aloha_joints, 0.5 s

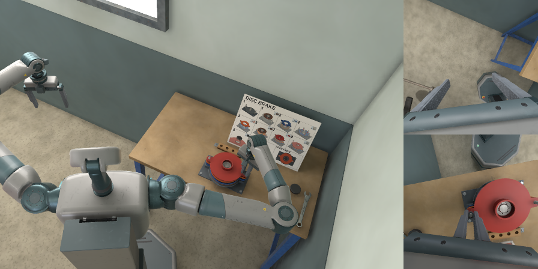R joints 89 111 -86 123 -88 92 -120, 284 -615 100, 0 0 -100, 75 66 0, 16. L joints 118 49 -103 97 -71 97 -133, 595 323 269, 0 0 -100, 0 -100 0, 128. Torso joints 666. Base. Camera -464 -218 1442, 59 -12 -80, -8 -99 8
[2.062, 0.863, -1.789, 1.688, -1.238, 1.692, -2.330, 1.00, 1.555, 1.943, -1.505, 2.144, -1.539, 1.606, -2.095, 0.12, 0.666, 0.000, 0.000, 0.000]

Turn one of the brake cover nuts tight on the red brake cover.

[2.062, 0.862, -1.790, 1.687, -1.239, 1.692, -2.330, 1.00, 1.543, 1.942, -1.499, 2.143, -1.538, 1.602, -0.831, 0.06, 0.666, 0.000, 0.000, 0.000]
